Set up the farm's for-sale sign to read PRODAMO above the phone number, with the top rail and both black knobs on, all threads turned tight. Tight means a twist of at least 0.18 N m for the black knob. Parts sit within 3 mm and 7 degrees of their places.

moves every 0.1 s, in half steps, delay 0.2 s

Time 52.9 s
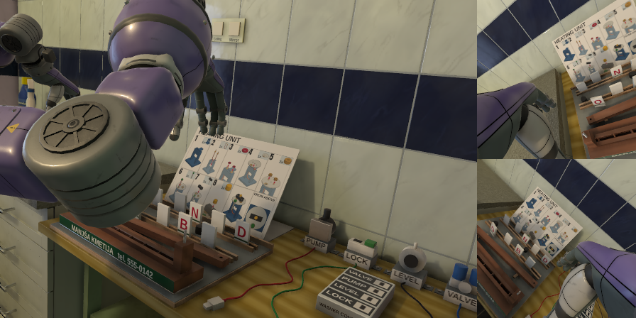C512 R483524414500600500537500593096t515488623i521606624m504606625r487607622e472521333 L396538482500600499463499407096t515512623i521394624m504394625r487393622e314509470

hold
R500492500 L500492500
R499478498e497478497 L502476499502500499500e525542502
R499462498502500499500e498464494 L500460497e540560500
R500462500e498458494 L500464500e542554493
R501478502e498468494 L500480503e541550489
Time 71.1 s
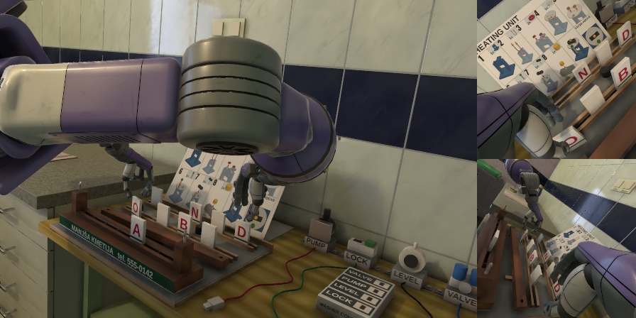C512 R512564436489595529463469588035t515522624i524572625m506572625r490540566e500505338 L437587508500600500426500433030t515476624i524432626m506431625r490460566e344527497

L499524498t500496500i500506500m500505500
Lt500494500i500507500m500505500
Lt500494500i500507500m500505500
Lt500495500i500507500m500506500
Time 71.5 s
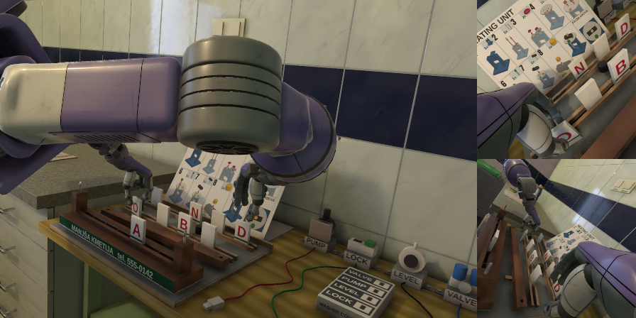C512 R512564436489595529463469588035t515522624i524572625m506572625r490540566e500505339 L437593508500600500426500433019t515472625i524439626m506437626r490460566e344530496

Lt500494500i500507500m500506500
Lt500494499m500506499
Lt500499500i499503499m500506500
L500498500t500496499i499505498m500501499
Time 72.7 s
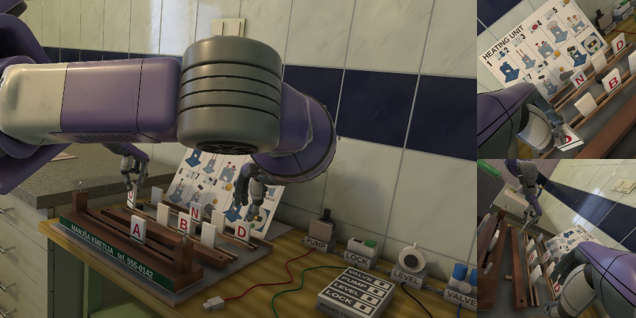C512 R512564436489595529463469588035t515522624i524572625m506572625r490540566e500505339 L436579499500600500429501430003t514464625i524448626m506445625r490460561e343525497

L489478411502490499500r500499497e534496502
L492480422502490499500
L492492432500490500500i498506498r500499498
L493506440499490498500
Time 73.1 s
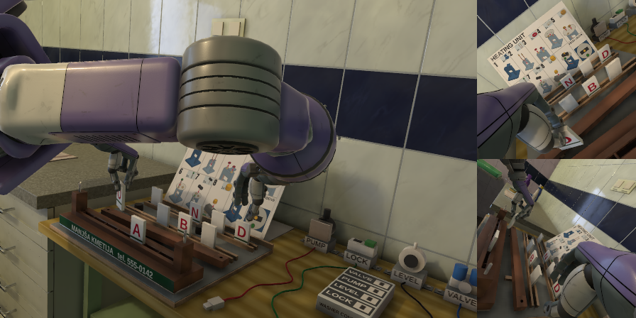C512 R512564436489595529463469588035t515522624i524572625m506572625r490540566e500505338 L434574480502600501434502425003t514466625i524450625m506445625r490459558e348524497

L495522456499492498500t505481494r500499499
L497532475
L497526490
L500512497i497509497r500499499
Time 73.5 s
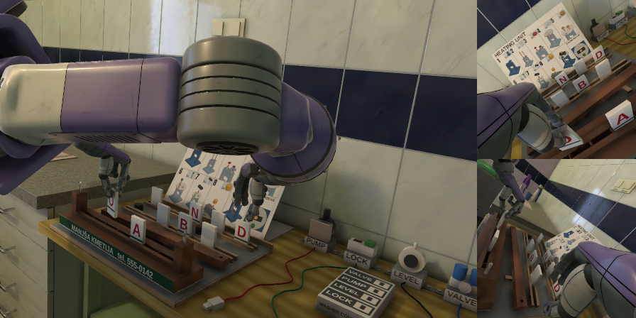C512 R512564436489595529463469588035t515522624i524572625m506572625r490540566e500505338 L433576470503600501439503421003t514465625i524449626m506445625r490458557e356526497

hold
hold
L501504502500486500500
L501508504499476498500e522506496
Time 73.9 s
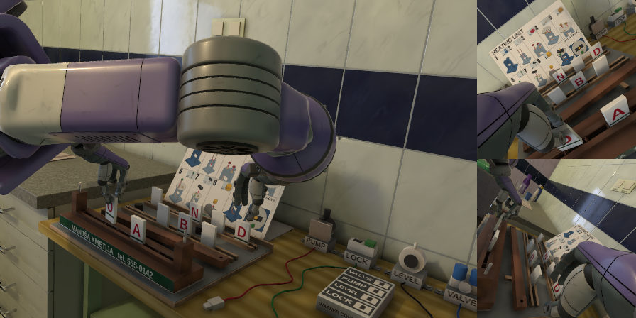C512 R512564436489595529463469588035t515522624i524572625m506572625r490540566e500505338 L432578469503600501439502421003t515465625i524448626m506445625r490457556e357528497

L501510504499476498500
L500510503500484497500
L500514500
L500516500500496500500
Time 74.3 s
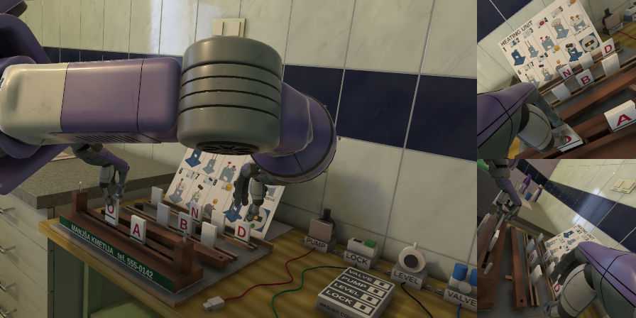C512 R512564436489595529463469588035t515522624i524572625m506572625r490540566e500505338 L433580470504600501450502413003t515465625i524448626m506445625r490457555e360529496

L500522500
L500524500500500500500
L500518500
hold
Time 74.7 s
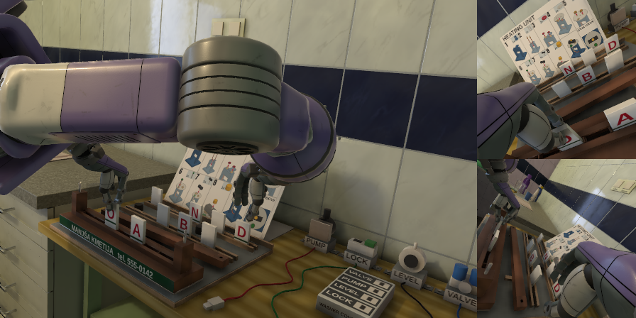C512 R512564436489595529463469588035t515522624i524572625m506572625r490540566e500505338 L433584470504600501453503412003t515465625i524448626m506445625r490457555e361532495

hold
hold
L500502500t502491497i499505498m500504498
Lt501500500i500499500m500501500
Lt500501500m500499500
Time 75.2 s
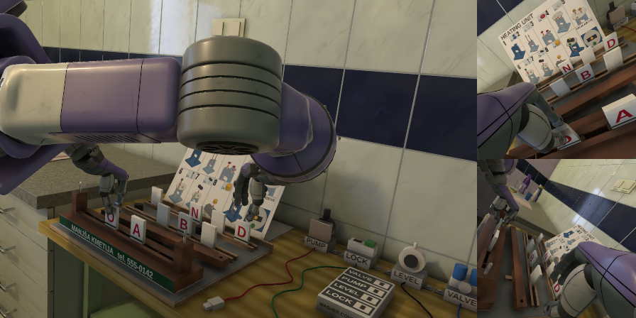C512 R512564436489595529463469588035t515522624i524572625m506572625r490540566e500505338 L433585470504600501452503412003t515465625i524448626m506445625r490457555e360533495

L500502500t500501500i499498500m500498500
Lt500502500i499498500m500497500
Lt500503500i500497500m500497500
Lt500507500i500489500m500492500r500502504
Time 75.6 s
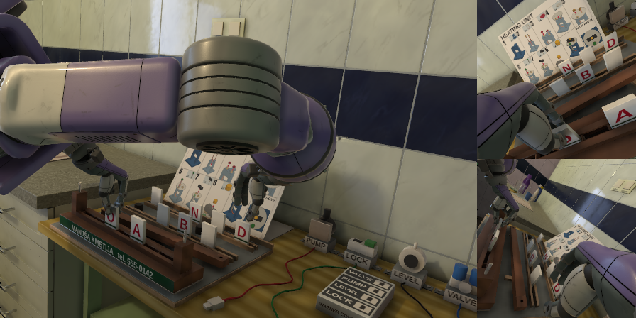C512 R512564436489595529463469588035t515522624i524572625m506572625r490540566e500505338 L433586470504600501452503412007t515467625i523446626m506443625r490457555e360533495

L500496500t500511499i500485499m500487500r500503506
L500476500t501511499i500484499m500487500r500503507
L501452502t501506499i500490499m500492500r500501506e502470506
L503440510t500502500r500500505e498460507
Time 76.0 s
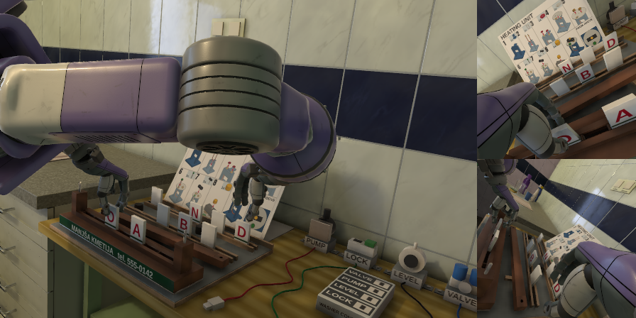C512 R512564436489595529463469588035t515522624i524572625m506572625r490540566e500505338 L433585469504600501452503412026t514475624i523434626m506433625r490459560e360533495

L503442525
L508462548
L513488568498502501500
L517504587500504503500i501500500
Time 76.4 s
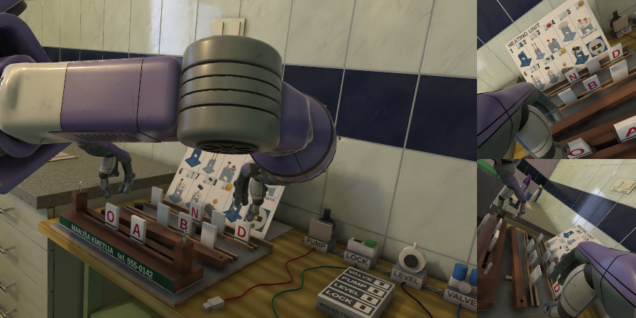C512 R512564436489595529463469588035t515522624i524572625m506572625r490540566e500504339 L433574473504600501452503412036t515479624i523427625m506428625r490460566e360527496

L520508602501506502500e465492503
L521512606500506500500e470492503
L521514609500506500500e478496501
L518514609501506502500e490500500
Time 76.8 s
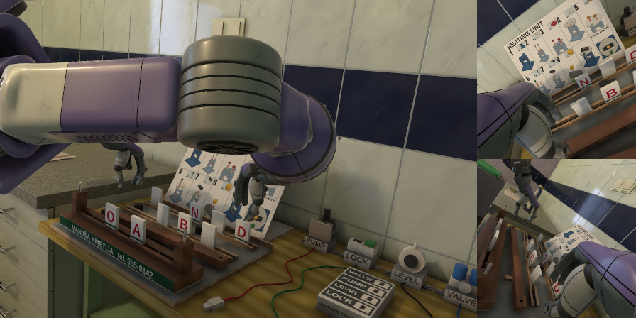C512 R512564436489595529463469588035t515522624i524572625m506572625r490540566e500505339 L437574491503600500450502414036t515479624i524427625m506428625r490460566e353525497

L519514610501506502500e500502500
L519512607501506502500e507502500
L520512602501506502500e517500500
L517512587501506502500
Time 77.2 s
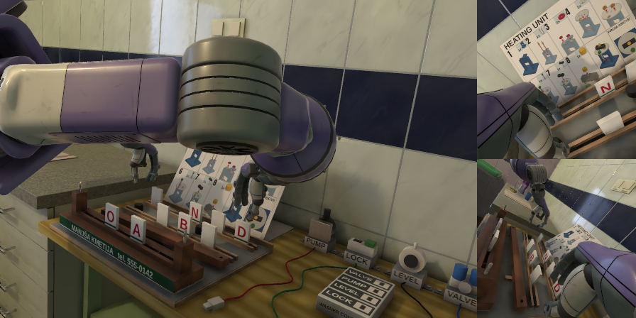C512 R512564436489595529463469588035t515522624i524572625m506572625r490540566e500505338 L441577514501600500446501416036t515479624i524427625m506428625r490460566e350524497

L515512571500506500500
L514512559502508499500
L511518552503506500500
L507526540501504502500
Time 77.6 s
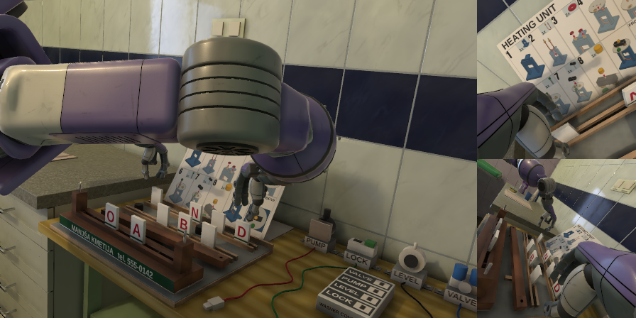C512 R512564436489595529463469588035t515522624i524572625m506572625r490540566e500505338 L444579531500600499442500418036t515479624i524427625m506428625r490460566e354524497

L506532525
L504522512500502500500
hold
L500500500
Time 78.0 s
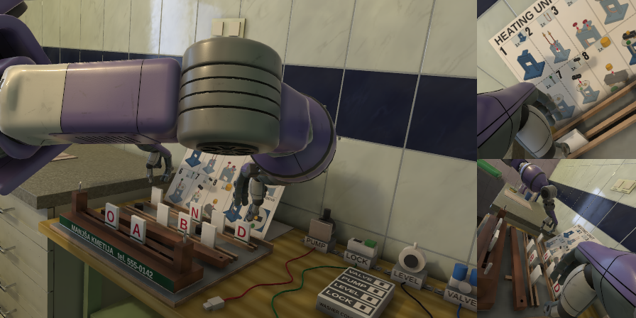C512 R512564436489595529463469588035t515522624i524572625m506572625r490540566e500505338 L445585538500600500440499420036t515479624i524427625m506428625r490460566e358527497

hold
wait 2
L500510497t500495500i500504500m500505500
L499520496
L499530496i500504500m500505500
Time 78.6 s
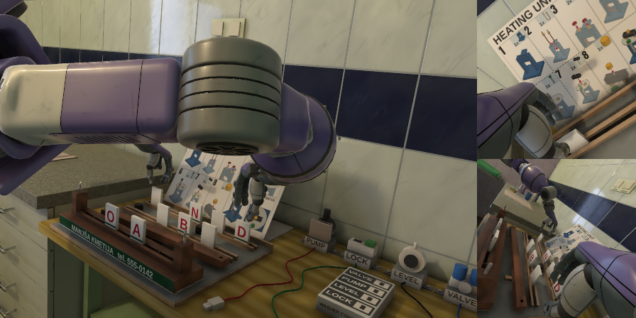C512 R512564436489595529463469588035t515522624i524572625m506572625r490540566e500505338 L445585538500600500440500420036t515479624i524427625m506428625r490460566e359528497

L499532498t500496500i500504500m500505500
L499530498t500496500i500504500m500505500
L499524498t500496500i500504500m500505500
L500512500t500496500i500504500m500505500
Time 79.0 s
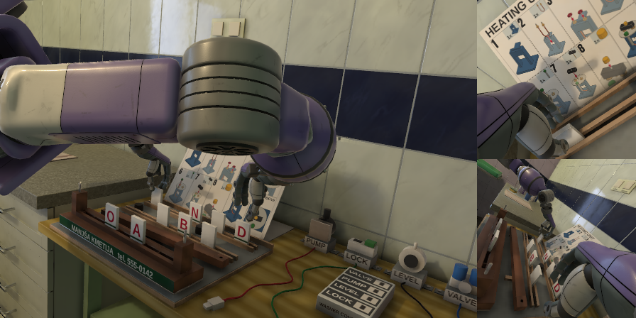C512 R512564436489595529463469588035t515522624i524572625m506572625r490540566e500505338 L445591537500600500440500420024t515473624i524433625m506435625r490460566e359530496

Lt500496500i500504500m500505500
Lt500496500i500505500m500505500
Lt500496500i500505500m500505500
Lt500496500i500505500m500505500
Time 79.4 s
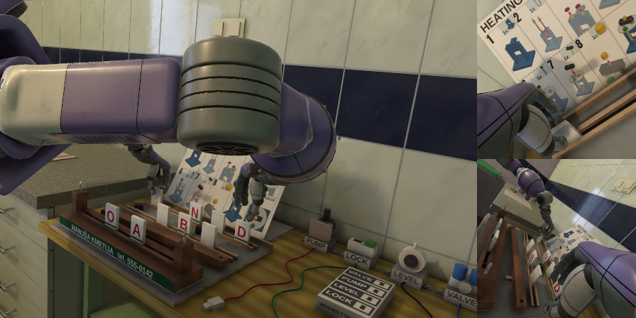C512 R512564436489595529463469588035t515522624i524572625m506572625r490540566e500505338 L445593537500600500440500420014t515468624i524438625m506441625r490460566e359532496

Lt500496500i500505500m500505500
L500498500t500501500i500505500m500501500
L500488500t500501500i499505500e498488501
L500476500i499505500e497482502
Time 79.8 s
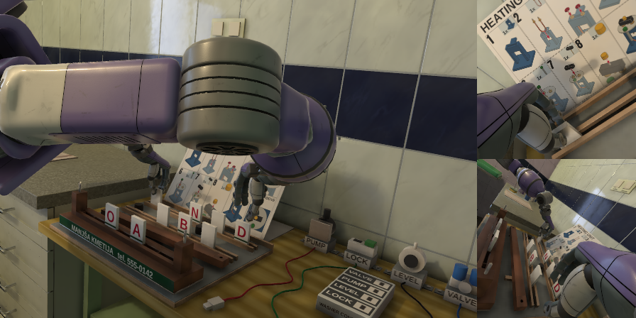C512 R512564436489595529463469588035t515522624i524572625m506572625r490540566e500505338 L445593537500600500440500420006t515466625i524444625m507445626r490460566e359532496

L499460498t500492498i499502499m500504498e492480503
L497452492500504500500t501485496i499503498m499507497r500500497e489476506
L495450479500516500500t502480494i499505497m499509496
L491452467500532500500t502483494r500500497
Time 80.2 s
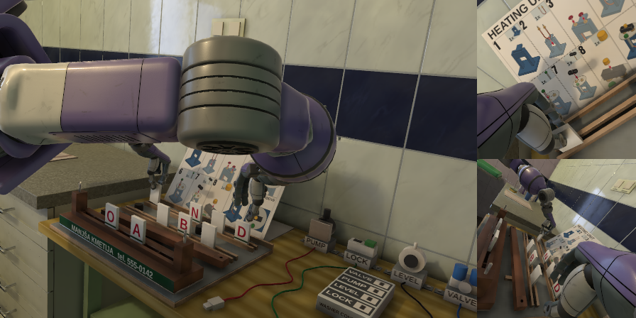C512 R512564436489595529463469588035t515522624i524572625m506572625r490540566e500505338 L445587537500600500440500420005t515466625i524447626m507446625r490460566e358529496

L486462458498554501500i498508497m499509496r500500497
L484468452498572501500
L484472445500582500500t501485495r500500497
L482474441500584500500
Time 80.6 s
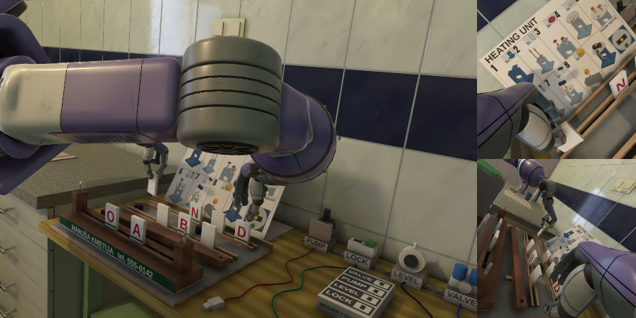C512 R512564436488595529463469588035t515522624i524572625m506572625r490540566e500505338 L443578530500600500420500440003t515464624i524446625m506446626r490460562e352525497

L482474441498584501500r500499497
L483474440498584501500
L483472440498584501500e506498501
L483472443498584501500r500499498e516496501
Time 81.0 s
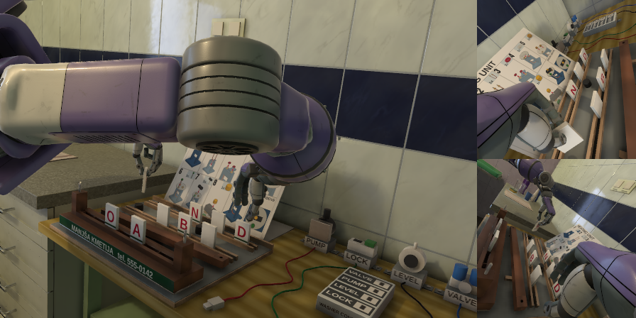C512 R512564436489595529463469588035t515522624i524572625m506572625r490540566e500505338 L439572517500600501400500503003t515464624i523446625m506446626r490459558e345524497

L484474447498584501500e528498501
L487480452498580501500e538500502
L490484463498564501500
L494488475498544501500
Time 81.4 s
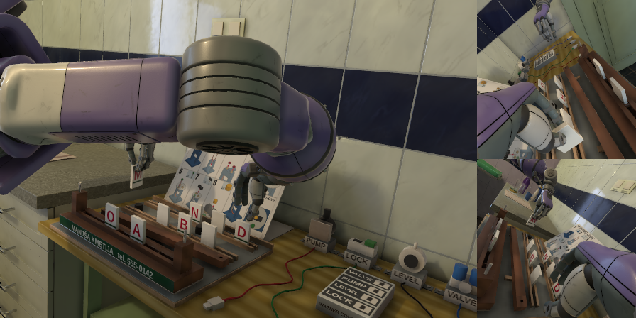C512 R512564436489595529463469588035t515522624i524572625m506572625r490540566e500505338 L436567506500600501418500558003t515464624i523446625m506446626r490458556e349524497

L497494485498524501500
L499498496498510501500
L500500500
hold
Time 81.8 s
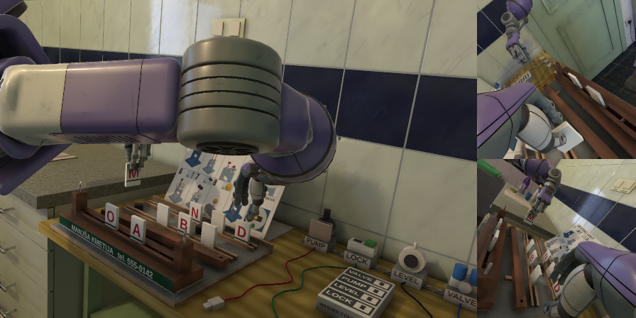C512 R512564436489595529463469588035t515522624i524572625m506572625r490540566e500505338 L435565502500600500432500573003t515464624i523446625m506446626r490458556e352524497

hold
hold
L502476496500508500500
L507454485500520500500
L520446460500534500500t500484495i499507497r500499499
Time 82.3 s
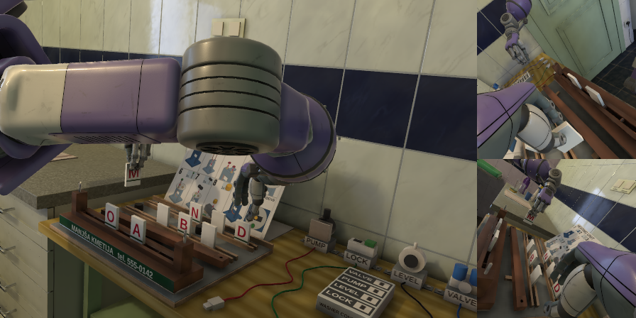C512 R512564436489595529463469588035t515522624i524572625m506572625r490540566e500505338 L435565502500600500432500574003t515464624i523446625m506446626r490458556e353524497

L531458435498544501500
L542472415498550501500e572486489
L546486407498550501500e575490484
L546494404498550501500e582492480
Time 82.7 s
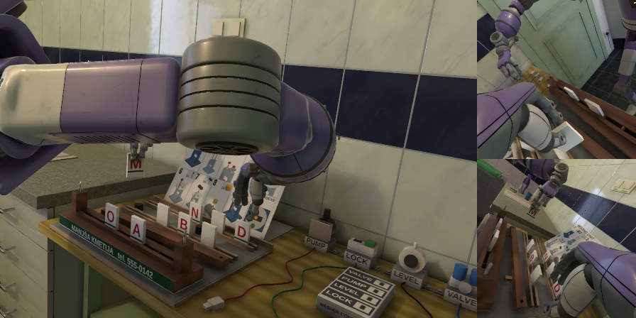C512 R512564436489595529463469588035t515522624i524572625m506572625r490540566e500505338 L438556494500600500450501586003t515464624i524446625m506446626r490457556e361521497

L546498404497550502500e584498473
L546496404497550502500e587496466
L548496403497550500500e589494459
L546500404498550501500
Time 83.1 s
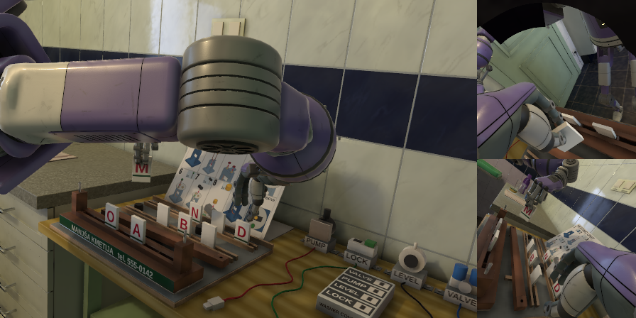C512 R512564436489595528463469588035t515522624i524572625m506572625r490540566e500505339 L449554472499600498488502599003t515464625i524446625m506446626r490457555e382519491

L544508405498550501500
L540534419498550501500
L533562433498550501500e574512438
L519586459498550501500e560506446
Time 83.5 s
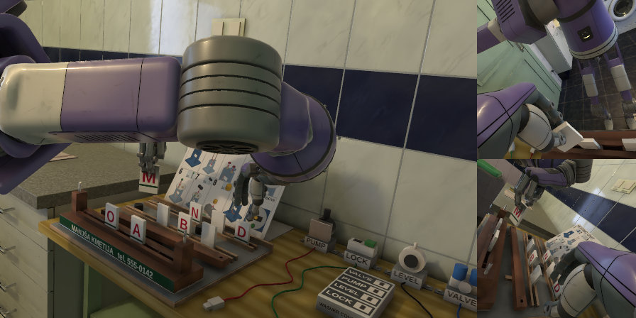C512 R512564436489595529463469588035t515522624i524572625m506572625r490540566e500505339 L458554453498600497524503597003t515464625i524446625m506446626r490457555e400519479

L509594481500548500500e546510454
L503582498500538500500
L501560502500526500500
L500534500500514500500
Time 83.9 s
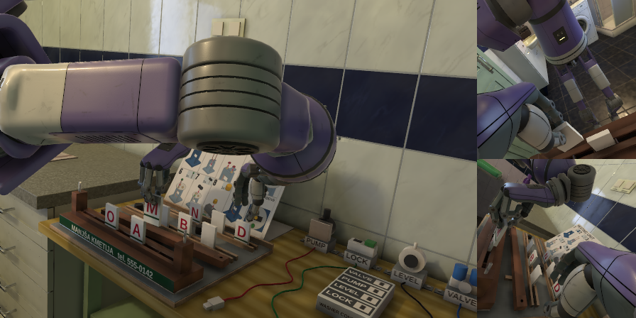C512 R512564436489595529463469588035t515522624i524572625m506572625r490540566e500505338 L462570445496600497553504585003t515464625i524446625m506446626r490457555e409521471

hold
hold
hold
L501508502500498497500
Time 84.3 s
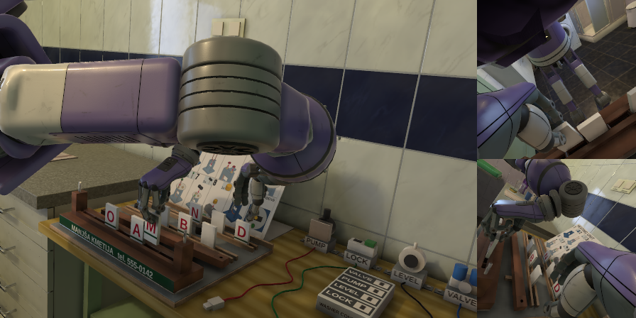C512 R512564436489595529463469588035t515522624i524572625m506572625r490540566e500505338 L462578445495600498563505578003t515464625i524446625m506446626r490457555e411525467

L501516502499498496500
L500518500
L500518500
L500522500
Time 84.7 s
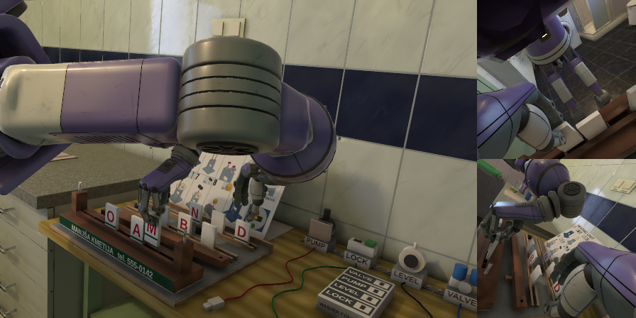C512 R512564436489595529463469588035t515522624i524572625m506572625r490540566e500505338 L462580445497600498562503578003t515464625i524446625m506446626r490457555e411526468

L500524500
L500516500
hold
hold
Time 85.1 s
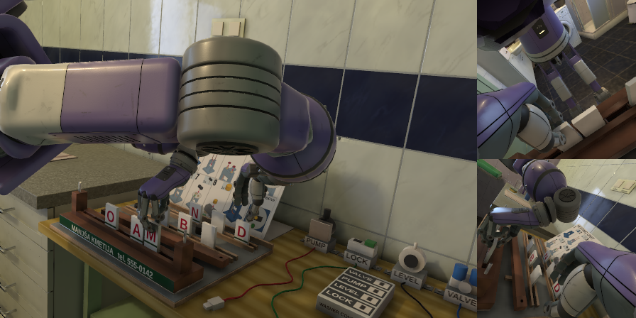C512 R512564436489595529463469588035t515522624i524572625m506572625r490540566e500505338 L462584445497600498562504578003t515464625i524446625m506446626r490457555e411528467

L500502500t500488496i499505498m500507496
Lt500496499i500502500m500502499
L500502500t500501500i500499500m500499500
Lt500501500i500499500m500499500
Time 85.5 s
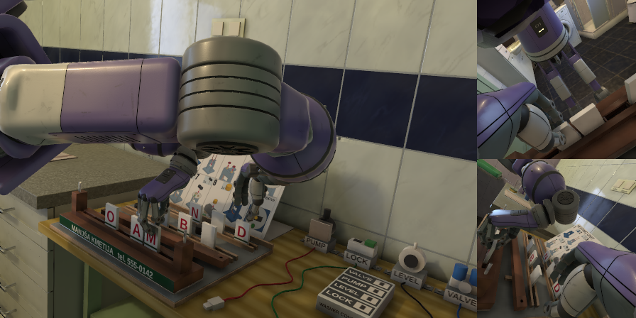C512 R512564436489595529463469588035t515522624i524572625m506572625r490540566e500505338 L462585445498600498562503578003t515464625i524446625m506446626r490457555e411529467

Lt500502500i500498500m500498500
Lt500502500i500497500m500498500
Lt500505500i500494500m500493500r500501502
L500498500t500510500i500489500m500488500r500501505
L500486500t500512500i500486500m500485500r500503506
L500472500t500508500r500502507
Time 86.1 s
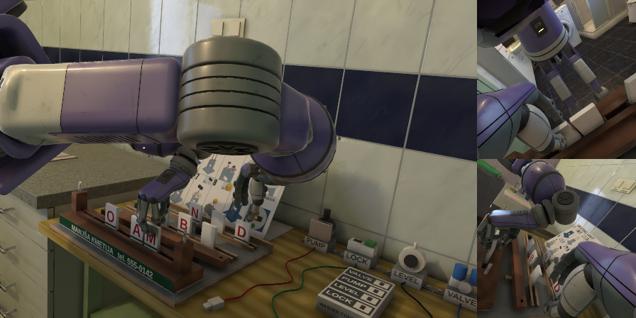C512 R512564436489595529463469588035t515522624i524572625m506572625r490540566e500505338 L462585445497600498562503578011t514468625i524442625m506442626r490457556e411529467

L500458500r500501505e498472507
L500454503500496500500r500500504
L498456511500482500500
L498464524500464500500
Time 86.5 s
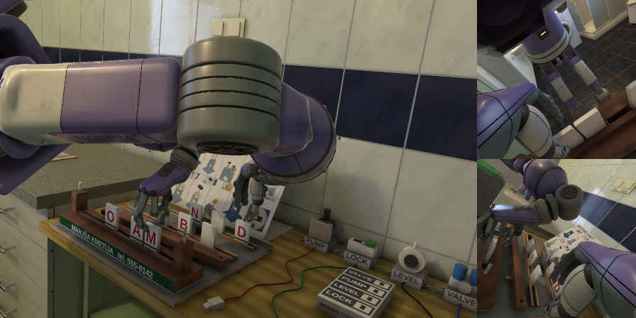C512 R512564436489595529463469588035t515522624i524572625m506572625r490540566e500505338 L462580445498600498562503578035t514479625i524428625m506428626r490460563e410526468

L497478537500442500500r500500501
L496492545502424499500e433498564
L495502554502412499500e415500570
L493506562499410498500e411502565
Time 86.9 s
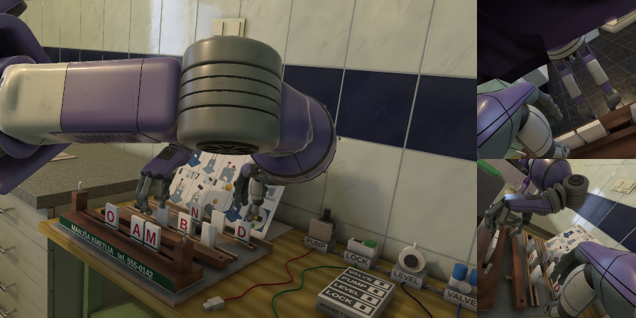C512 R512564436489595529463469588035t515522624i524572625m506572625r490540566e500505338 L462573450498600498542503591036t514479625i524428625m506427626r490460566e405523475

L494510566499412498500e412504555
L493512572499410498500e410502549
L493512572502410499500e415498540
L493510572502412499500e419492532
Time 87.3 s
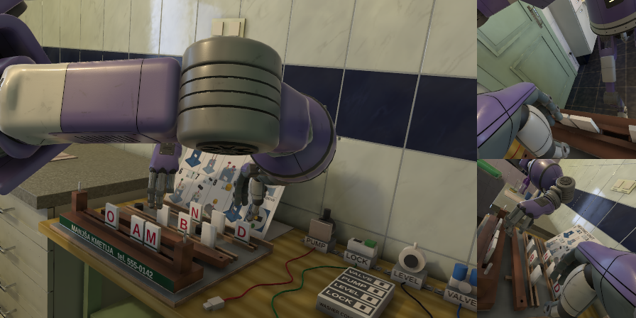C512 R512564436488595529463469588035t515522624i524572625m506572625r490540566e500505338 L461574464500600498473502596036t514479625i524428625m506427626r490460566e383523490

L493510572502412499500e425484526
L495512571500412500500e434478519
L495510568500412500500e449470512
L496508562500410500500e459464508
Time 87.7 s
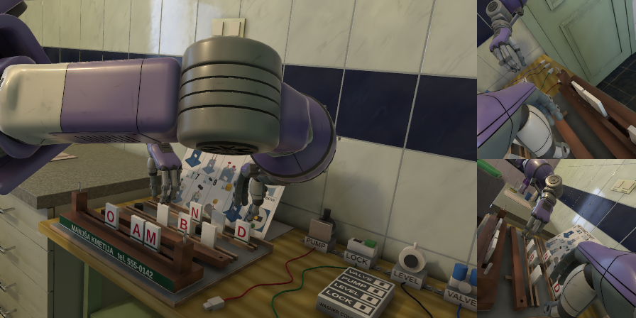C512 R512564436488595529463469588035t515522624i524572625m506572625r490540566e500505338 L460576477501600499426501567036t514479625i524428625m506427626r490460566e370521495

L496508552499412498500e478458504
L498508541500414500500e484478502
L498506534500416500500
L498510534500412500500
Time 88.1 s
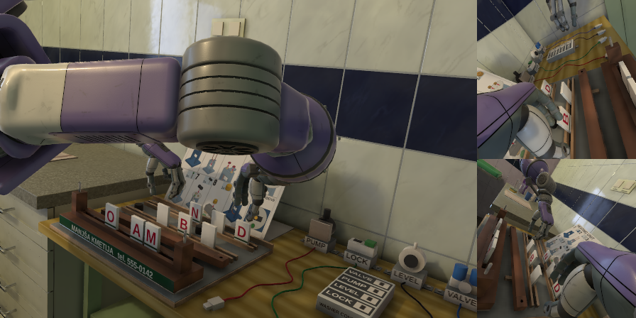C512 R512564436489595529463469588035t515522624i524572625m506572625r490540566e500505338 L459578490500600499401501510036t514479625i524428625m506427626r490460566e362514497

L500514534500410500500
L501518532500412500500
L501522522502428499500e537514493
L501524514503448500500
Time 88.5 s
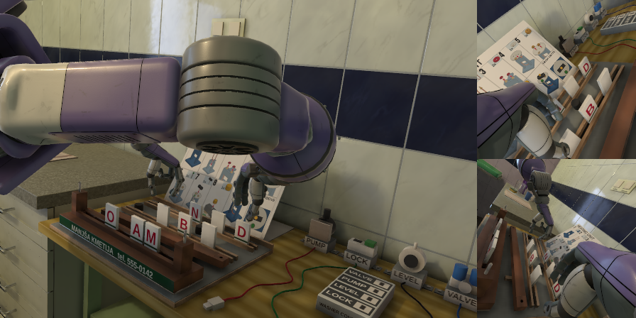C512 R512564436489595529463469588035t515522624i524572625m506572625r490540566e500505338 L458580497500600499412500452036t514479625i524428625m506427626r490460566e363514496

L500516507501472502500
hold
hold
hold
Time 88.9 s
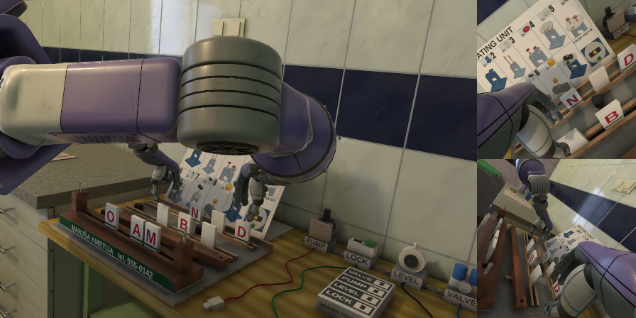C512 R512564436489595529463469588035t515522624i524572625m506572625r490540566e500505338 L458584501500600500437500422036t514479625i524428625m506427626r490460566e370517495

hold
L500510497500498500500t501496500i500502500m501503500
L501522494t501493500i500505500m501506500
L501532494
L503534498t500494500i500505500m500506500
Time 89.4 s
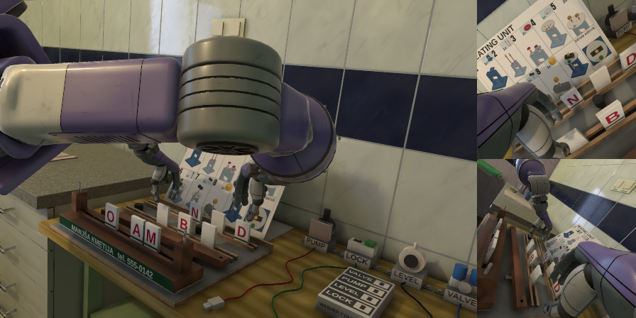C512 R512564436489595529463469588035t515522624i524572625m506572625r490540566e500505338 L458585501500600500438500421035t514478625i524428625m506428626r490460566e370517495

L502530499t500495500i500505500m500506500
L500524500t500495500i500505500m500506500
L498512501500498500500t500495500i500505500m500506500
Lt500494500i500505500m500506500
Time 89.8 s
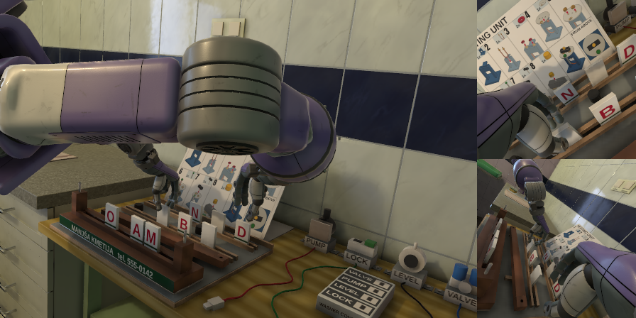C512 R512564436489595529463469588035t515522624i524572625m506572625r490540566e500505338 L459592500500600500439500421021t515471625i524434625m507435626r490460566e371521495

Lt500495500i500505500m500506500
L500500500t500494500i500506500m500507500
Lt500494499i499506500m500504499
Lt500499499i499506500m499501499
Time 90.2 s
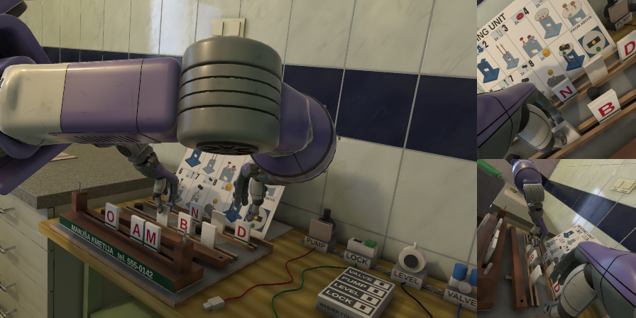C512 R512564436489595529463469588035t515522624i524572625m506572625r490540566e500505338 L458593500500600500439500420008t515464625i524440626m507443626r490460566e372522494

L500500500t500494498i499502499m499505498
L500492500t501487496i499504498m499508497r500500498
L500482500t502481494i499505497m499510496r500500497e498484501
L500470500t502480493i499507497e498476501
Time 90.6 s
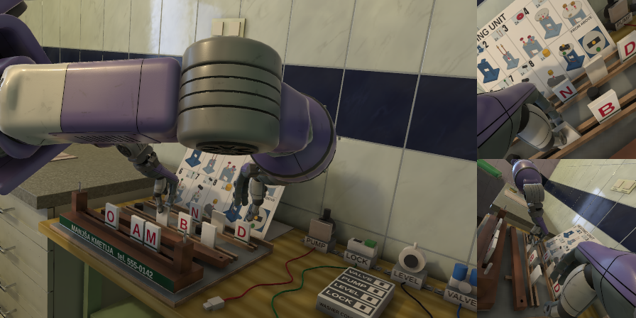C512 R512564436489595529463469588035t515522624i524572625m506572625r490540566e500505338 L458593500500600500439500420005t515465625i524445626m506444626r490460566e372522494

L499464498500502500500r500500497
L495458494500516500500t501482493i498508497m500510495r500500497
L491454487500532500500
L486454481498554501500r500500497
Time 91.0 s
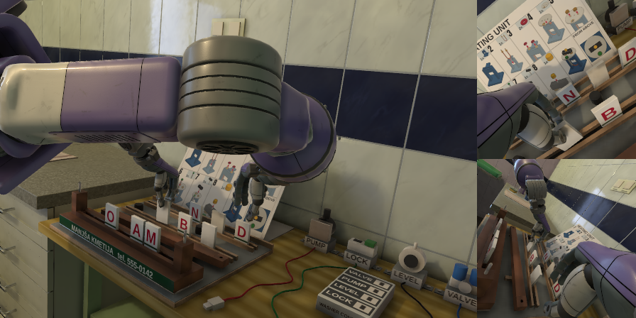C512 R512564436489595529463469588035t515522624i524572625m506572625r490540566e500505338 L458588500500600500439500421003t515463625i524444625m506445626r490460563e371519495

L482458476498574501500e443468510
L479462471500582500500
L476466468500584500500t501483494r500499497
L475468466498584501500
